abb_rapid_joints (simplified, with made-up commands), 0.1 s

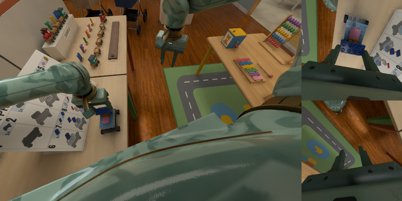R joints 126 47 -125 112 -100 86 -107, 440 -240 230, 0 0 -100, 66 75 0, 39. L joints 88 34 -96 119 111 -102 105, 377 111 133, -1 0 -100, 21 98 0, 63. Torso joints 358. Base. Camera 119 -25 556, 44 -18 -88, -38 -93 0
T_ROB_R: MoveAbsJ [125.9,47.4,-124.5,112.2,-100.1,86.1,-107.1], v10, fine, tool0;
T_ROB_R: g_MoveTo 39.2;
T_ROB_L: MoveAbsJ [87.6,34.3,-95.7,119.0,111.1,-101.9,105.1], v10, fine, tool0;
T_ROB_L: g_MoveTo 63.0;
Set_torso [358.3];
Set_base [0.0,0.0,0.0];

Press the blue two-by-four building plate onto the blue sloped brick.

T_ROB_R: MoveAbsJ [125.9,47.3,-124.5,112.1,-100.1,86.1,-107.1], v10, fine, tool0;
T_ROB_L: MoveAbsJ [87.2,34.5,-95.8,118.8,110.5,-101.7,104.6], v20, fine, tool0;
T_ROB_L: g_MoveTo 52.7;
